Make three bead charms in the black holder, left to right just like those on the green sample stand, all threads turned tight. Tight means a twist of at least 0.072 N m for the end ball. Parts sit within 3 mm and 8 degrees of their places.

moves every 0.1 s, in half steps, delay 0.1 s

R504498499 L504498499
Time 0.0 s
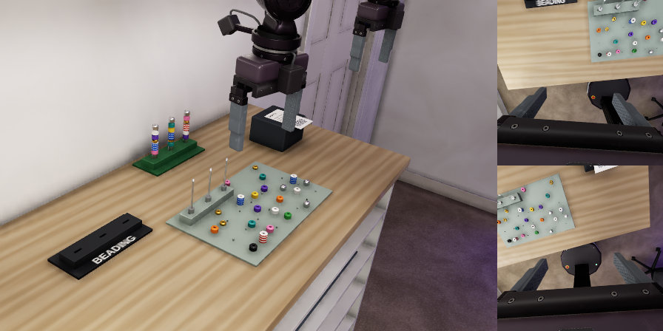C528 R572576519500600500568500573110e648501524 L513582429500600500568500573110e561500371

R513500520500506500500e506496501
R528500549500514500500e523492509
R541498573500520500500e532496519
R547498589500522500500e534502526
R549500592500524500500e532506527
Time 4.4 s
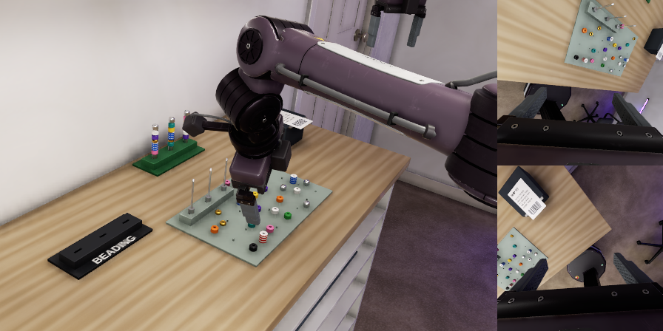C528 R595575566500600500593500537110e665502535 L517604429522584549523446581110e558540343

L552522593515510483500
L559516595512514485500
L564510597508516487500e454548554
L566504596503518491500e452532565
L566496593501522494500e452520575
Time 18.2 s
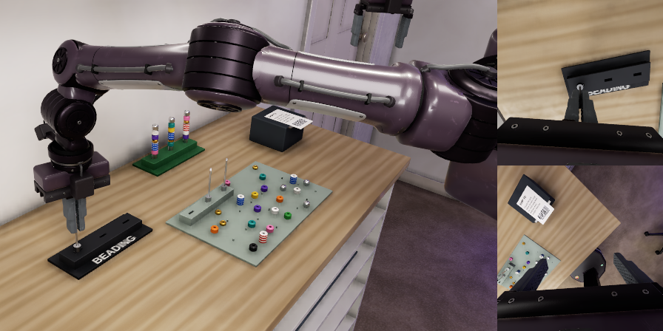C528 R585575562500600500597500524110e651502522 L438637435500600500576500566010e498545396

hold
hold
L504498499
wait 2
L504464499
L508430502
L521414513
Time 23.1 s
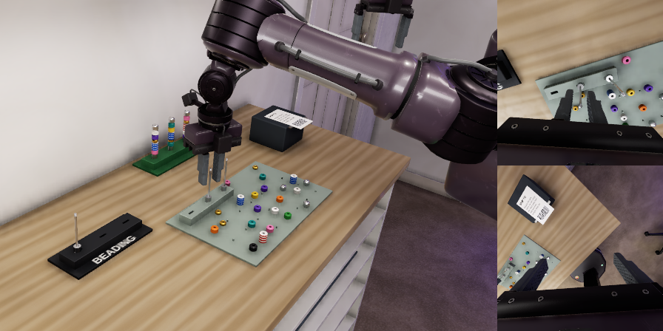C528 R585575562500600500597500524110e650502522 L493637486500600500581500558023e503538418

hold
hold
hold
hold
L501472497e504484502
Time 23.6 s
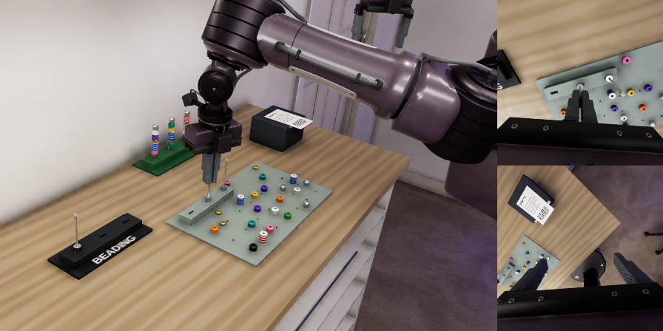C528 R585575562500600500597500524110e650502522 L493637486500600500581500558003e503538418

L498444494e504472492
L482426481e503468479
L465426466e502470470
L445448450e498480465
L427476438500500500500e496492464
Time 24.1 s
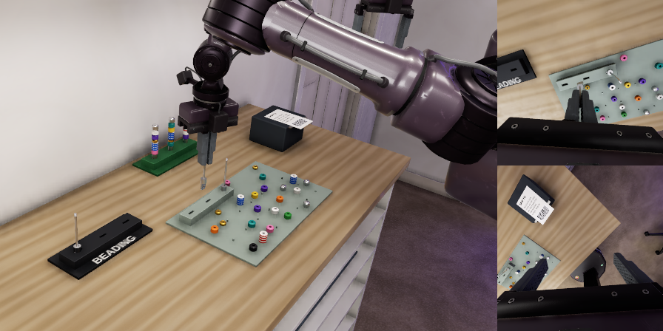C528 R585575562500600500597500524110e651502522 L488623483500600500581500558003e503531412

L422492434
L421498432
L421498432
L424498433
L424498433e498504494
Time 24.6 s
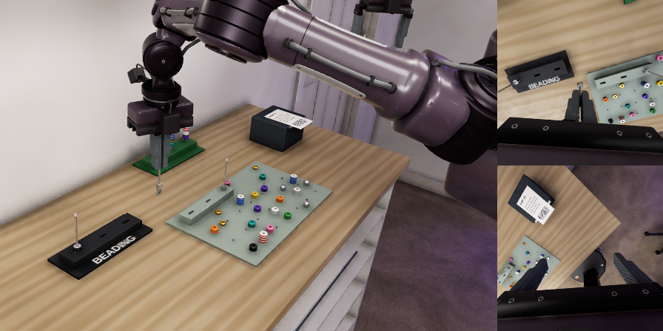C528 R585575562500600500597500524110e650502522 L467620465500600500581500558003e501531401

L425500434500502500500e499502503
L432508442
L447520453
L472532473e493530512
L494538492e494532509
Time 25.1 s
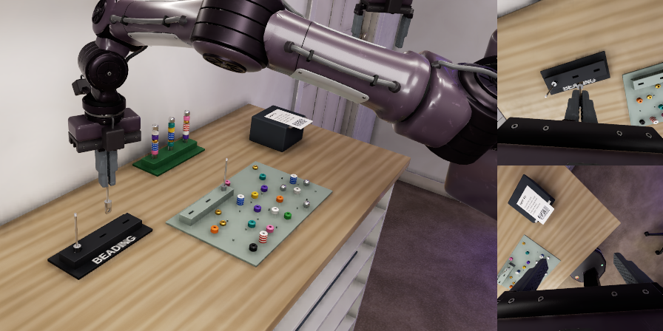C528 R585575562500600500597500524110e650502522 L447622449501600500582499558003e500533399

L504532499
L506518501
L504506499
hold
hold
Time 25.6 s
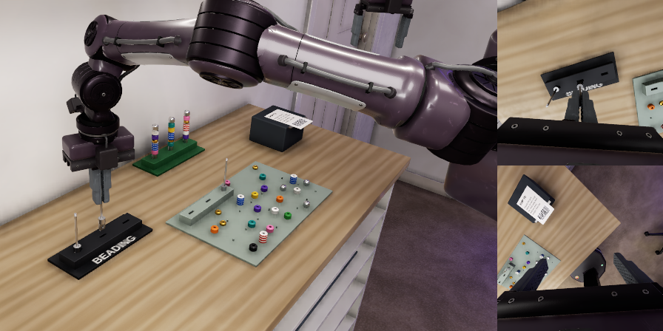C528 R585575562500600500597500524110e651502522 L446630448500600500582500558003e499538399

L504498499
hold
L504498499
L506498501
L507498500
hold
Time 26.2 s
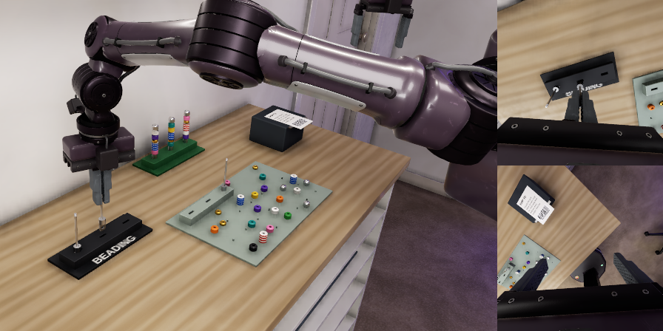C528 R585575562500600500597500524110e650502522 L446630448500600500582500558003e499538399

hold
hold
L503506498
L503516498
L503518501
L503516501e497522509
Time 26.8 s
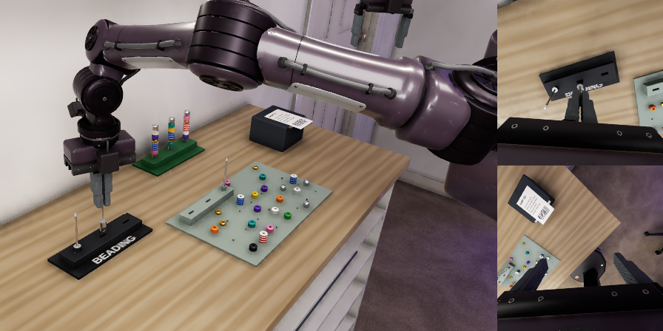C528 R585575562500600500597500524110e650502522 L446632448501600500582500558003e499539399

L504518499
L504518499
hold
L504500499
hold
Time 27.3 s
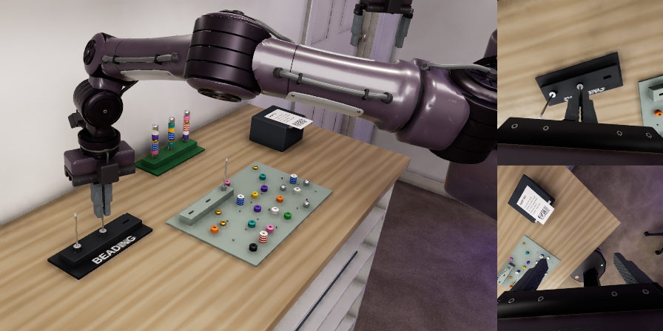C528 R585575562500600500597500524110e650502522 L446637448500600500582500558003e499543399

hold
L503496498500500500520
hold
L504498499
hold
hold
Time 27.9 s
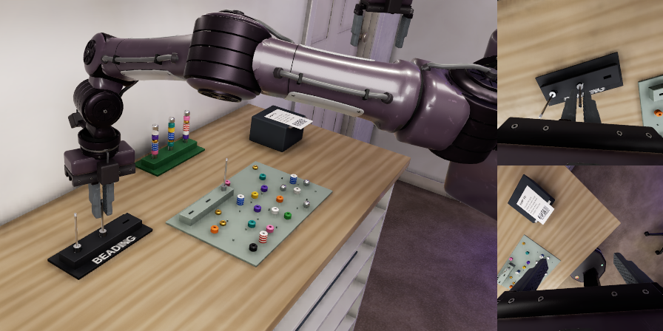C528 R585575562500600500597500524110e651502522 L446637448500600500582500558017e499543399

hold
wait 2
L503464498
L506432501
L520416516
L540418531
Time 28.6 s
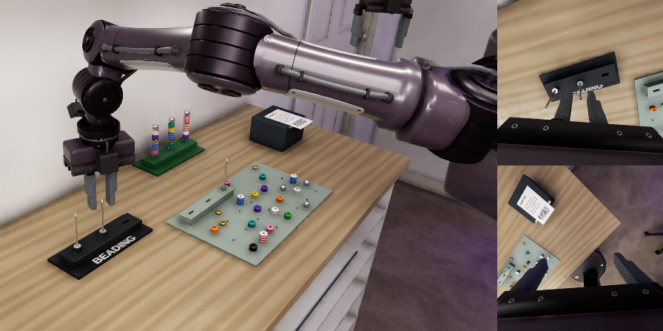C528 R585575562500600500597500524110e650502522 L446630448500600500582500558023e499540398

L559444549498502501500e507472514
L572476565e506480527
L579494572500504500500
L580498574
L581500571500502500500
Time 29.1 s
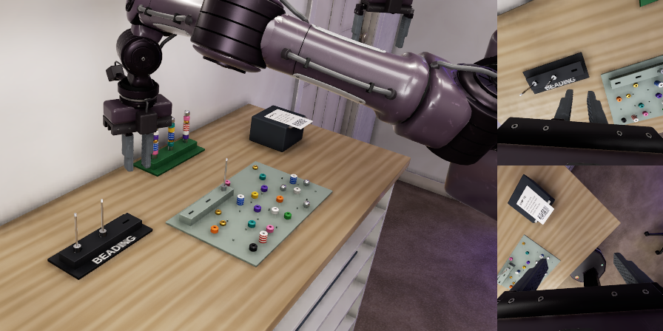C528 R585575562500600500597500524110e650502522 L462618463499600500583500556023e500533400

L581498571500502500500e509488554
L581498571502504499500e514480560
L581496571e515488562
L581498571500502500500e517496565
L580500569500504500500
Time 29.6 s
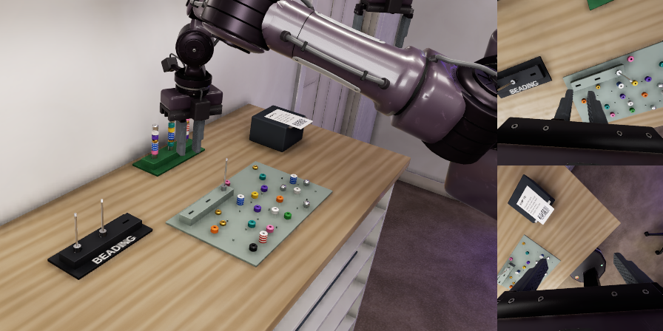C528 R585575562500600500597500524110e650502522 L484618483499600500584500554023e503530412

L575500566e525494567
L564504556e528490563
L539520534e517504544
L515536512502502499500
L501534497
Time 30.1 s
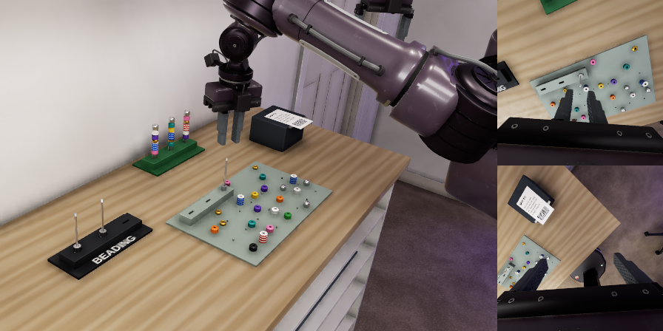C528 R586575563500600500597500524110e651502522 L501620499499600500585501553023e509529427

L499522496
L501512494
hold
hold
L502496499
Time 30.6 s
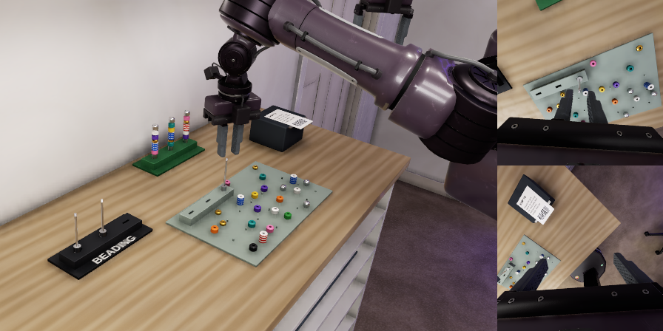C528 R585575562500600500597500524110e651502522 L501626499500600500585500552023e508532428

hold
L499498498
L498498497
hold
L501498497
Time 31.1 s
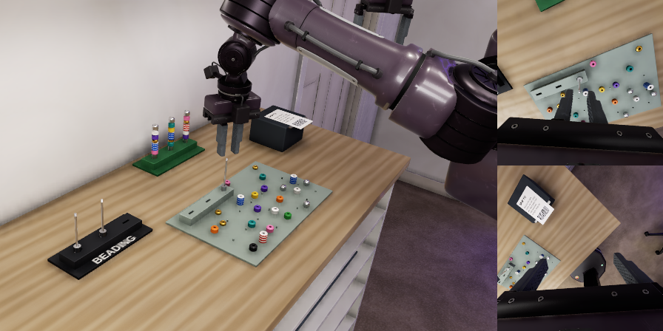C528 R585575562500600500597500524110e651502522 L501626499500600500586500552023e508532428

hold
hold
L502520499
L501540497
L501544497
L501536497
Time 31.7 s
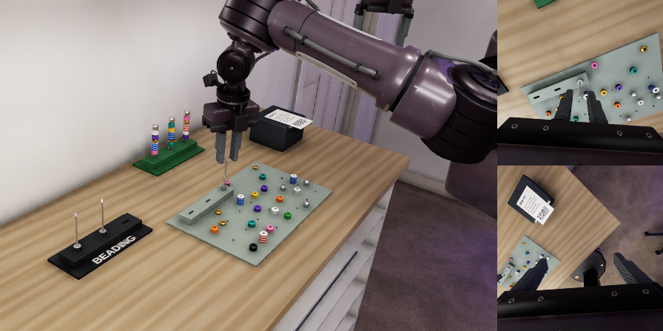C528 R585575562500600500597500524110e651502522 L501631499500600500585500552023e507535428

L502526499
L503516498
L503508498
hold
L501498497
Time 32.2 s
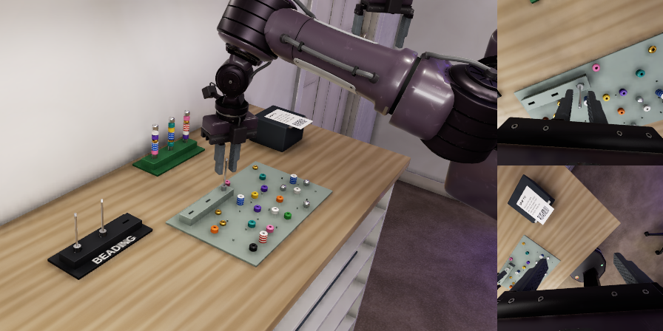C528 R585575562500600500597500524110e651502522 L501637499500600500585500552023e507538430

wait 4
L503500498
hold
hold
hold
L501498497500500500477
hold
hold
hold
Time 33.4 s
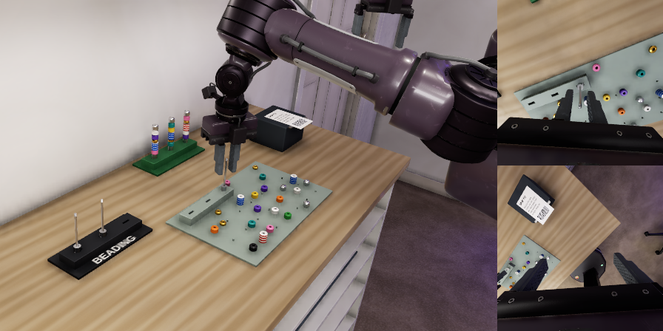C528 R585575562500600500597500524110e651502522 L501637499500600500585500552016e507538430

hold
hold
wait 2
L503472498e506484506
L498444494e506468498
L483426482
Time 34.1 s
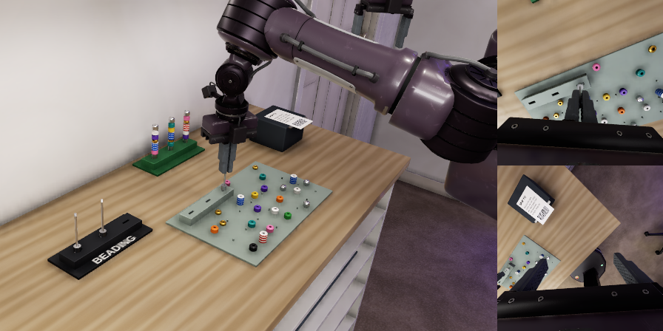C528 R585575563500600500597500524110e651502522 L501635499500600500585500552003e507537429

L465424466
L444446448
L426476436
L420494431e489498462
L420498431e491498465
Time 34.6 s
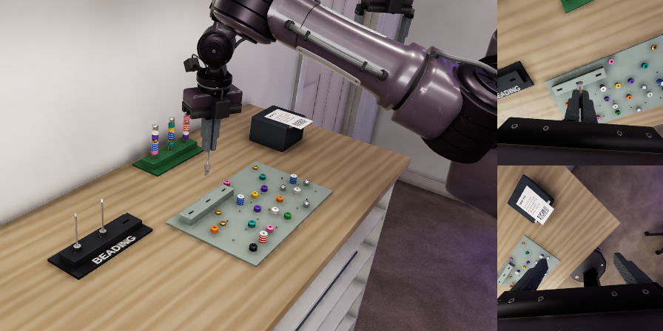C528 R586575562500600500597500524110e651502522 L489620489500600501586500552003e505530418

L421498432e492502469
L424498433
L424498433
L424500433
L434510441498502501500
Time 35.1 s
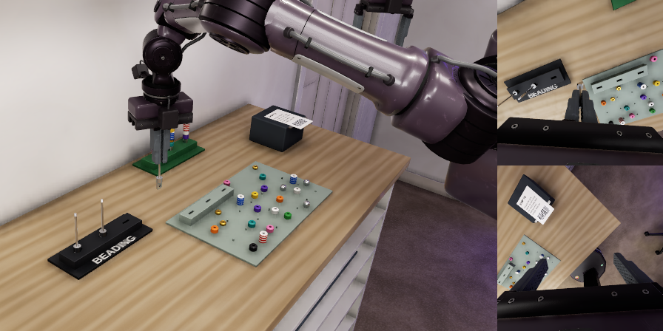C528 R585575562500600500597500524110e651502522 L466620470500600501586499552003e502530407

L447522453
L473532474
L494538492
L503532498e496528508
L504520499e496526508
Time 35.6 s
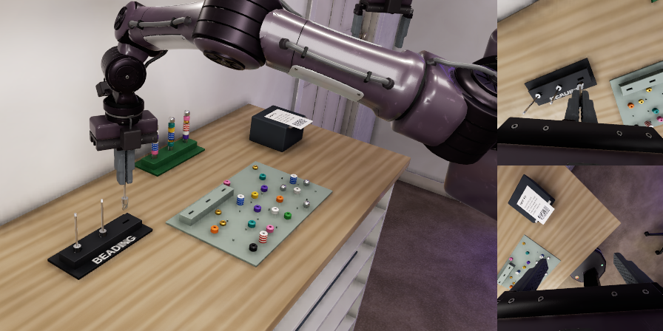C528 R585575562500600500597500524110e650502522 L454627460500600500586500551003e501535405

L504508499
hold
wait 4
L504498499
hold
hold
